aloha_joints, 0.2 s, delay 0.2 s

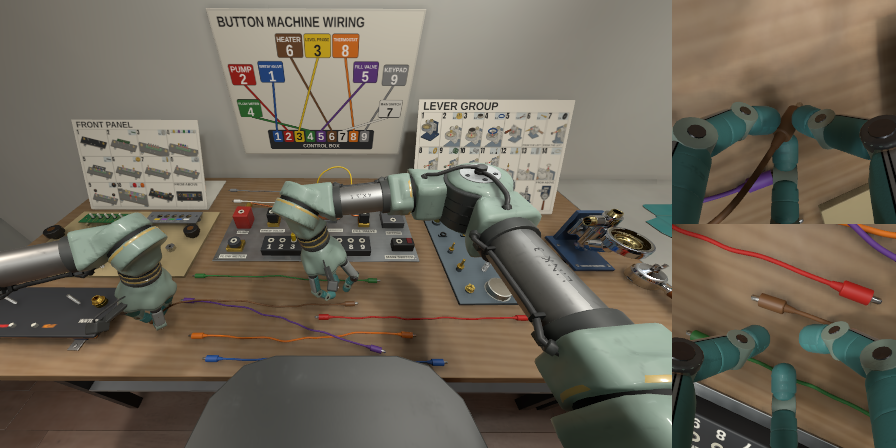R joints 90 4 -97 96 -130 124 152, 417 -1 65, -6 -28 -96, 22 93 -29, 23, tips 0 -19 146, 17 10 147, -17 10 146. L joints 87 69 -99 126 -144 119 122, 355 400 39, -7 28 -96, -24 93 29, 10, tips 0 15 145, 11 -5 144, -11 -5 144. Torso joints 307. Base. Head 0 42. Camera 109 3 547, 74 0 -68, 0 -100 0
[1.510, 1.208, -1.731, 2.205, -2.520, 2.086, 2.124, 0.07, 0.000, 0.015, 0.145, 0.011, -0.005, 0.144, -0.011, -0.005, 0.144, 1.566, 0.072, -1.688, 1.674, -2.269, 2.160, 2.656, 0.16, 0.000, -0.019, 0.146, 0.017, 0.010, 0.147, -0.017, 0.010, 0.146, 0.307, 0.000, 0.000, 0.000, 0.001, 0.741]

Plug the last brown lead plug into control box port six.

[1.559, 1.100, -1.693, 2.242, -2.487, 2.196, 2.190, 0.00, 0.000, 0.007, 0.141, -0.001, 0.000, 0.138, 0.001, 0.001, 0.138, 1.566, 0.072, -1.688, 1.674, -2.269, 2.160, 2.657, 0.16, 0.000, -0.020, 0.146, 0.017, 0.010, 0.147, -0.016, 0.010, 0.146, 0.307, 0.000, 0.000, 0.000, 0.001, 0.741]
